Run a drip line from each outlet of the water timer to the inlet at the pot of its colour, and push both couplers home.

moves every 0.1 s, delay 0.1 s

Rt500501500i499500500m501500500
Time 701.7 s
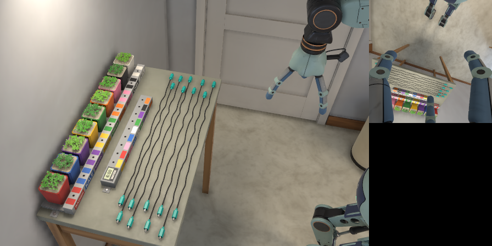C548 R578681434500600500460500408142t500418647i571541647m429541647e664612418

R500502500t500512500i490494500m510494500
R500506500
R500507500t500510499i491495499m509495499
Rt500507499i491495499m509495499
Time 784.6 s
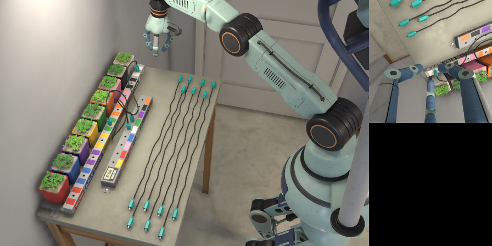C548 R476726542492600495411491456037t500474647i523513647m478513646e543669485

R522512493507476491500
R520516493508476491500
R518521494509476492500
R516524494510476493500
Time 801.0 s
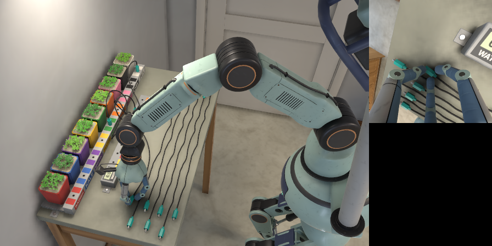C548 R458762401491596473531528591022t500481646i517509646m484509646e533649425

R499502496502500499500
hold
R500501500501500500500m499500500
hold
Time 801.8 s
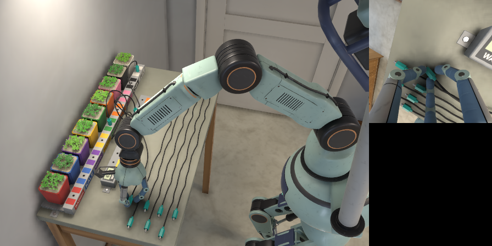C548 R457762400491596473531529591019t500481646i515508646m486508646e532649425

R499500499494500502500i496498500m504498500
R500500499t500499500m500501500
R500498500t500507497i492495495m509495495
R501493503t500521489i475486482m525486481
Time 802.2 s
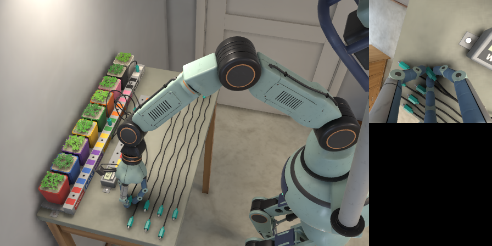C548 R457762399489593466530536588016t500481646i512507647m487507647e533649426

R503487507t500532479i464480465m538479464
R504484509t500531478i462480461m539479460
R503484508t500529479
R502490505
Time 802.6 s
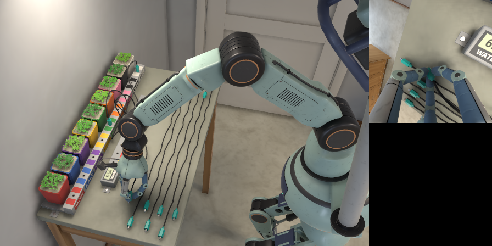C548 R458756402488593466530536588007t500487644i510504644m491505644e536645428

Ri462481462
Rm538480461
hold
R499499500500499500500
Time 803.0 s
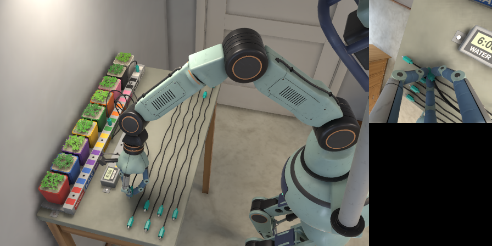C548 R459755403488593466530536589007t500488643i510504644m491505644e536645428

R497491502501496499500
R494482505503492499500
R491474508507486499500
R489469509509481498500
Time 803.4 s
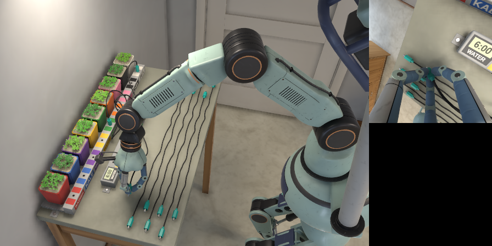C548 R457749404492595468522533592007t500488643i510504644m491505644e536645428

R487468511511478498500
R486471512512477500500
R484473513512476501500t500528480i461482462m538480461
R484476514511476502500
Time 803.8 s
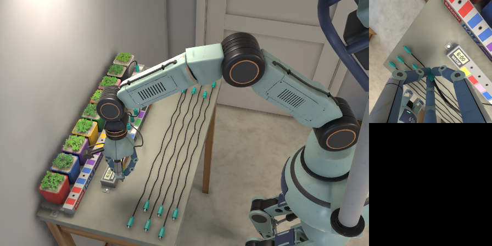C548 R452736410501599484491516598007t500488643i510504644m491505644e533649426

R484479515511476503500
R483481515511476504500
R482484516511477505500
R481487518511477506500
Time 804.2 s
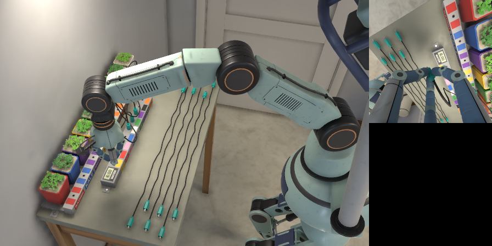C548 R444727417499600500456500590007t500488643i510505644m491505645e531652424

R480491520510476507500t500527481i461482462
R479495521509476507500
R478499522508476508500m539481460
R478505522507477509500
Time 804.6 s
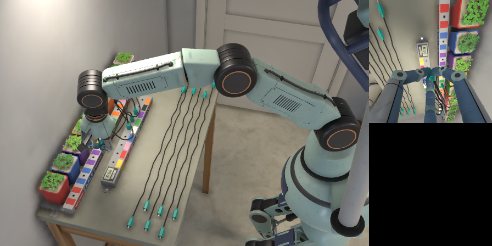C548 R437724425489599511431484571007t500488643i510505644m491505645e530653424

R479512522507476510500
R481519521506476511500
R485526516504479510500
R490531512503482509500
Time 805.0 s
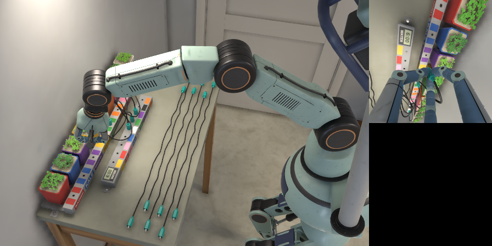C548 R426730435468594513414466537007t500488643i510505644m491505644e531652429

R495528506501489505500i461482461
R498521503
R499512501500500501500
R500504500
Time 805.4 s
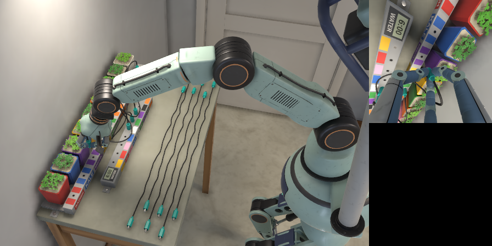C548 R424741438461592510412460525007t500488643i510505644m491505644e530653431

hold
R500500500t500526482i460482460m540481459
hold
hold
